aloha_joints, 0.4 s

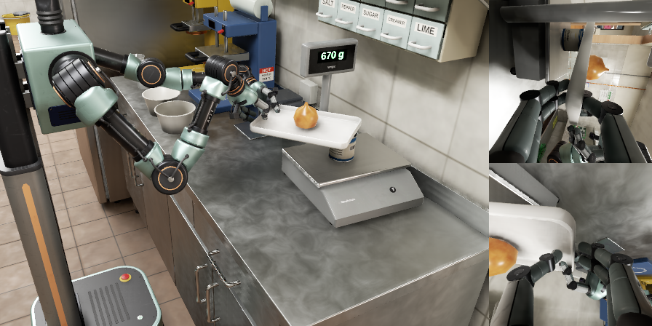R joints 29 19 121 33 -108 -112, 573 -246 204, 60 22 -77, -58 78 -23, 24, tips 0 -21 146, 12 20 146, -12 20 146. L joints 62 -20 27 -112 69 -86, 664 -204 186, 5 -98 -21, 1 -21 98, 0, tips 0 7 145, 12 -7 146, -12 -8 147. Torso joints 685. Camera -35 -1370 761, 39 78 -49, 89 -45 0
[1.075, -0.351, 0.469, -1.958, 1.211, -1.500, 0.00, 0.000, 0.007, 0.145, 0.012, -0.007, 0.146, -0.012, -0.008, 0.147, 0.512, 0.323, 2.116, 0.570, -1.893, -1.956, 0.19, 0.000, -0.021, 0.146, 0.012, 0.020, 0.146, -0.012, 0.020, 0.146, 0.685]

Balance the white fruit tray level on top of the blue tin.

[1.075, -0.351, 0.472, -1.960, 1.212, -1.496, 0.00, 0.000, -0.016, 0.132, 0.012, 0.013, 0.135, -0.012, 0.015, 0.134, 0.481, 0.335, 2.136, 0.573, -1.847, -1.953, 0.19, 0.000, -0.021, 0.146, 0.012, 0.020, 0.146, -0.012, 0.019, 0.146, 0.685]
